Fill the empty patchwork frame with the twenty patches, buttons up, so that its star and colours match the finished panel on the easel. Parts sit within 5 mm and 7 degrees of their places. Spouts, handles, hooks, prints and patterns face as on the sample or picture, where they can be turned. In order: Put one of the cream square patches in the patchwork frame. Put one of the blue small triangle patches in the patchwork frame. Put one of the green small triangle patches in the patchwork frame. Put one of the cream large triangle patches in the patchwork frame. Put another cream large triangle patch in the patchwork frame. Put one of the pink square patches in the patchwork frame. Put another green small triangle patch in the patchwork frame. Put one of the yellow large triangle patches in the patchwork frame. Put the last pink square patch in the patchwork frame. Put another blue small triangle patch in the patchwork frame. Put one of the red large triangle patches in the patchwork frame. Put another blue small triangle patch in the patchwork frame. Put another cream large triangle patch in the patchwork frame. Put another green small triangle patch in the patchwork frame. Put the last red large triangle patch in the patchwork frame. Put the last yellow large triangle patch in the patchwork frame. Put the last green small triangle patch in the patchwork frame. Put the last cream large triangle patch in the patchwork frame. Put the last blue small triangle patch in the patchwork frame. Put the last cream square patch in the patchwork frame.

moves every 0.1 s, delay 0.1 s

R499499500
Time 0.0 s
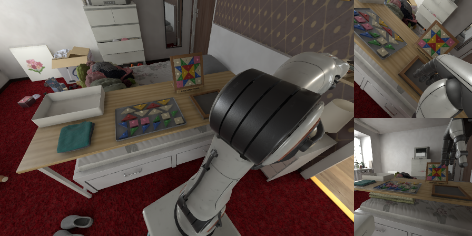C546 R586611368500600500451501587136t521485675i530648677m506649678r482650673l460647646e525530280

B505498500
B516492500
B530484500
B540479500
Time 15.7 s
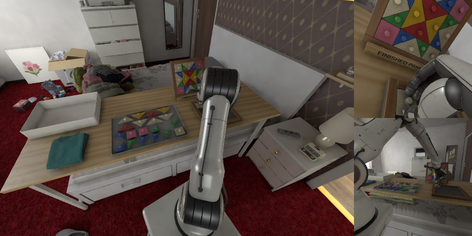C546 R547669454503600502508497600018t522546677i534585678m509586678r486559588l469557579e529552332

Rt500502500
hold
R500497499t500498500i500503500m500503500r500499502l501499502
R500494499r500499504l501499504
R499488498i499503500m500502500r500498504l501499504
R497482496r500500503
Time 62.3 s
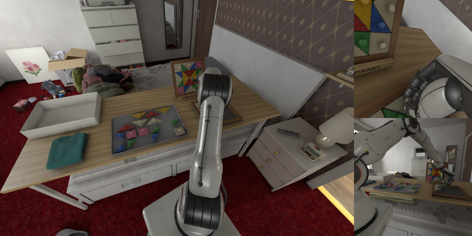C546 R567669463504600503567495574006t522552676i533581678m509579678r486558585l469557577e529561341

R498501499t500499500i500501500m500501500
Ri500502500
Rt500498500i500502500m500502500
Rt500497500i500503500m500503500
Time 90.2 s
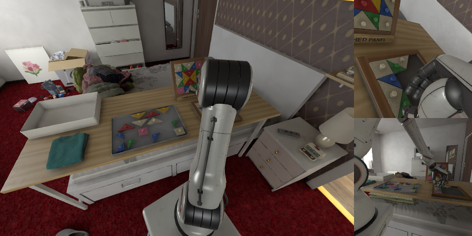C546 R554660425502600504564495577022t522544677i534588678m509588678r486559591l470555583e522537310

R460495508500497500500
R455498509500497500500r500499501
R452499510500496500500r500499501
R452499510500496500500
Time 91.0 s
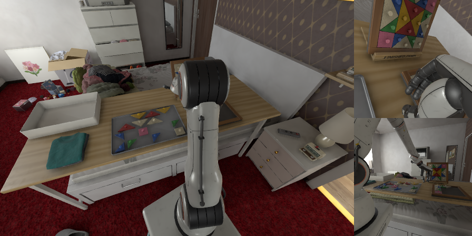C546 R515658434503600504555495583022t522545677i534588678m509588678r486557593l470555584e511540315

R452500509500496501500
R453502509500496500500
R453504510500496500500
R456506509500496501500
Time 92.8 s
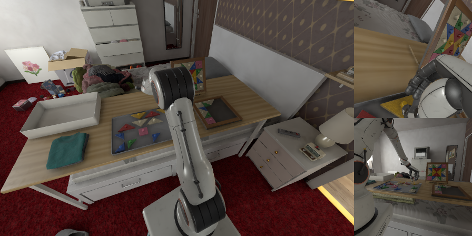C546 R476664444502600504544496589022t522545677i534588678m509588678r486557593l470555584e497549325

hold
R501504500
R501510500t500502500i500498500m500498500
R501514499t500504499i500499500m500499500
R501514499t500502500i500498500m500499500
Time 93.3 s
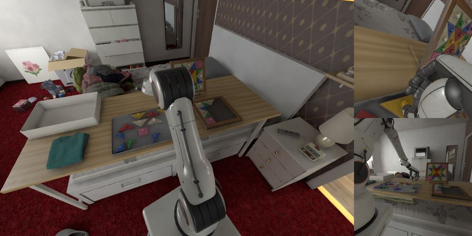C546 R476667444502600504544496590020t522546677i534587678m509587678r486557593l470555584e496550327

R501511499t500503499m500499500
R500506500t499500500
R500502499
hold
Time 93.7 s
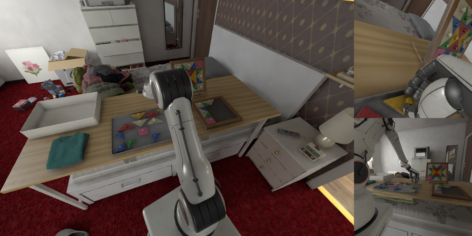C546 R476671444502600504544496590016t521548676i534586678m509586678r486557593l470555584e496552328

R501500499t500501500i500497500m500498500
Rt500503500i500495500m500496500
Ri500495500m500496500
Rt500503500i500495500m500495500
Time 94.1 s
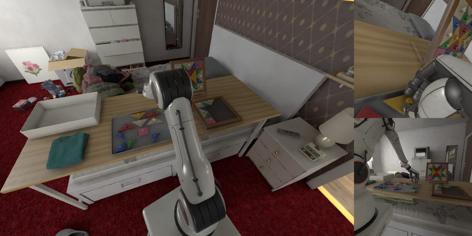C546 R476671444502600504544496590010t521550676i534581678m509582678r486557593l470555584e496552328

Rt500503500i500495500m500496500
Rt500503500i500495500m500495500
Rt500499500i500500499m500495500
Rt500503499i499498499m500499499
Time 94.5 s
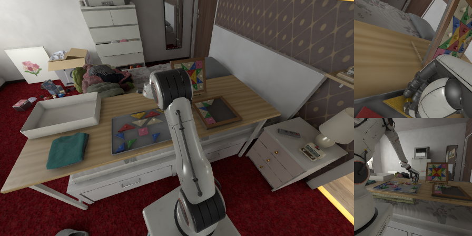C546 R476671444502600504544496589006t521551677i534578679m509578678r486557593l470555584e496552328

Rt500507498i499497498m500499498r500500496l501501497
Ri499497499l501501496
Ri499497499m500498499r500500496
Rr500500496l501501496
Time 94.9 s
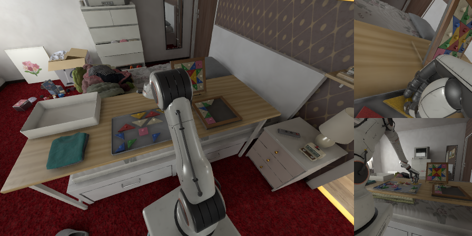C546 R476671444502600504544496589005t521552676i534578678m509579677r486557590l470556581e496552328

Ri499496499m500497499r500500496
Rr500501496l500501497
Rr500501496l500501497
R500499499
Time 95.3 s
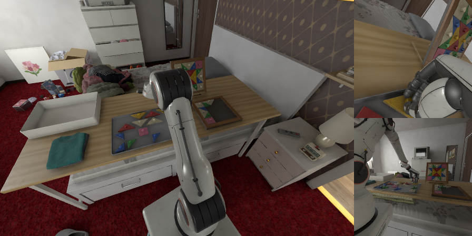C546 R476671444502600504544496589005t521552676i533578678m509579678r486558585l470557577e496552328

R500495499t501504499i500497499m500498499r499501498l500501498
R501490499r499502499
R502480500
R505472499500498500500t500504499r500501501l501500501
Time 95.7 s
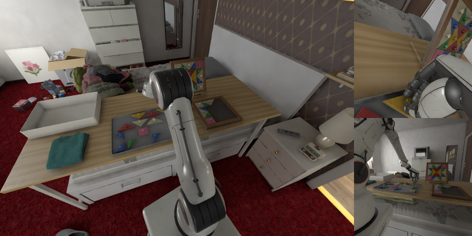C546 R476667444502600504545496589005t522552676i534578678m509579678r486559583l469558575e497550327

R511470499500495500500l501499502
R518476498500492500500t500503499r500500502
R526484498500488501500
R532492497500485501500
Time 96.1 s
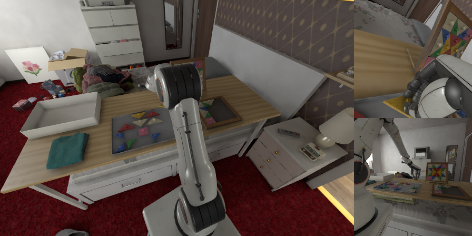C546 R483657443502600504533495594006t521551676i534578678m509579678r486559585l470557577e503544321

R535497497500483500500i499498500m500499500r500500501
R535499497500483500500l500500501
R530499497500486501500t501504499
R523499497500490501500
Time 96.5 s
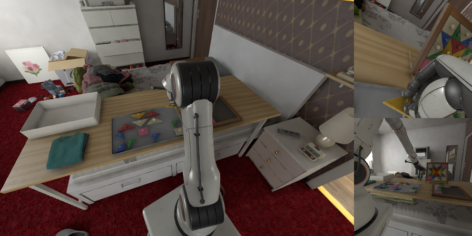C546 R497656442500600504510496599006t521551676i534578679m509579678r486559586l469557578e511541317

R519498498500491500500
R519499498500491500500
R519499498500491500500
R519499498500492500500
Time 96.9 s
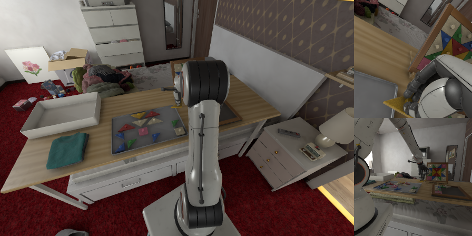C546 R506656441500600504496496600006t521551676i534578679m509579678r486559586l469557578e515540317

R519499498501492500500
R518499498501491501500
R520499497500490501500
R523499498500488500500
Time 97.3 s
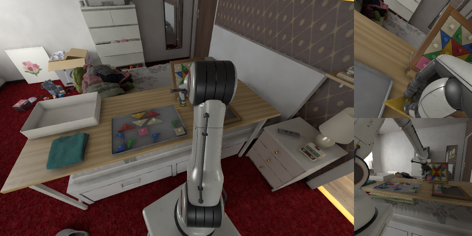C546 R514656441499600504483495598006t522551676i534578679m509579678r486559586l469557578e520541317

R526499498500487500500
R530499497500486500500
R535498497500484500500
R537499497500482500500
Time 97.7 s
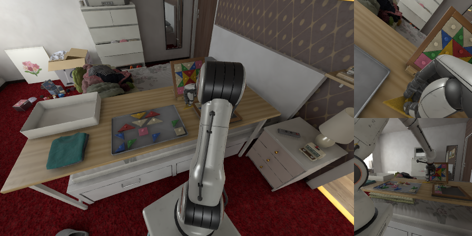C546 R527656440499600504462496592006t522551676i534578679m509579678r486559586l469557578e527543320

R539499497500481500500
R539500496500482500500
R538500496500482501500
R538502496500482500500
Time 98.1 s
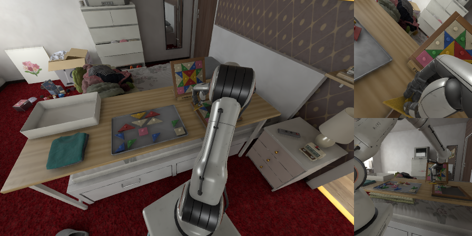C546 R543656438497600504438495578006t522551676i534578679m509579678r486559586l469557578e537549326

R538504497499482500500
R537506497499482500500
R535508497499482500500
R528508497499484500500
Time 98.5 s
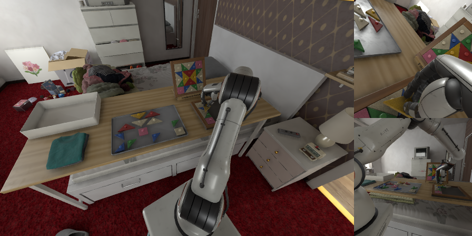C546 R559659437496600503419495558006t522551676i534578679m509579678r486559586l469557578e548560333

R521508497499487499500
R513506498499491499500
R506503499500494500500
R502501499
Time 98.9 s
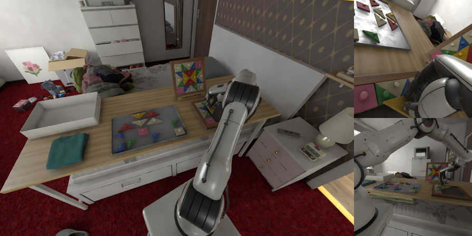C546 R566661437495600503411495545006t522551676i534578679m509579678r486559586l469557578e553569338

hold
R500499499499500499500
hold
hold
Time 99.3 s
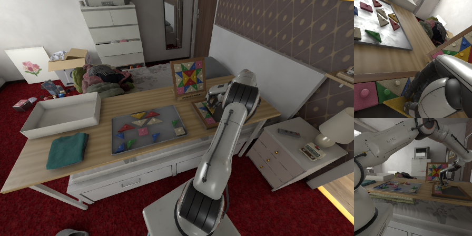C546 R566662437496600502411496545006t522551676i534578679m509579678r486559586l469557578e553569338

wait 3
R498498499
hold
R499499499501500500500
hold
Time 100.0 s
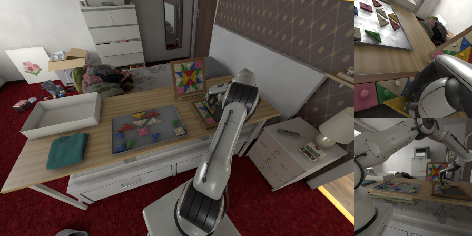C546 R566662437496600502411495545006t522551676i534578679m509579678r486559586l469557578e552569338

hold
R501501499500500501500
R502503499499501503500
R503506499499502503500
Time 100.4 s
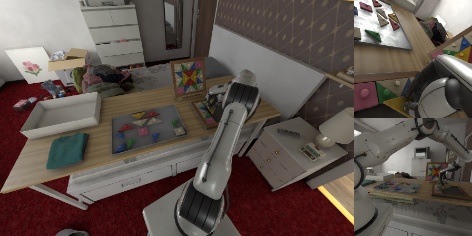C546 R566663437494600502411494545006t522551676i534578679m509579678r486559586l469557578e553570339

R503508499500502503500
R502509499
R501508499
R498506499
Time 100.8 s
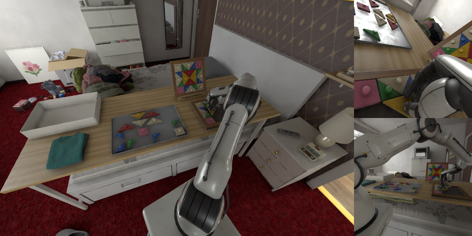C546 R567667437491600502412492547006t522551676i534578679m509579678r486559586l469557578e555573340

R497505499
R496503499
R496502499t500503499i500499499
R497501499t500501500i500499500m500499500
